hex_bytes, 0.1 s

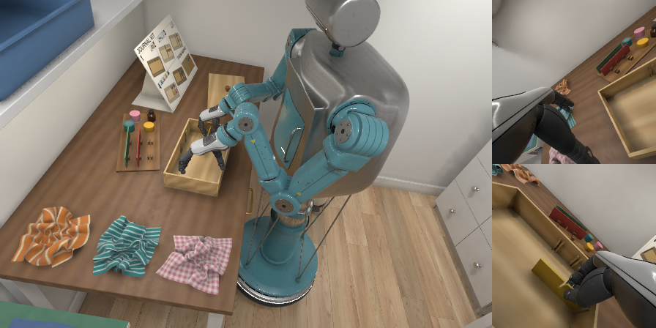R -39 801 964, 0 100 0, -100 0 9, 0, tips 15 38 124, 21 54 125, 4 53 125. L -34 673 652, 1 100 0, 99 -1 15, 96, tips 15 12 123, 21 -106 124, 4 -106 125. Base. Camera 853, 10 70 71, 99 -14 0

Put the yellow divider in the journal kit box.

800800800800800800FA18008008008028118027FF810804800800800800800800000800800800800800800800800800800800800
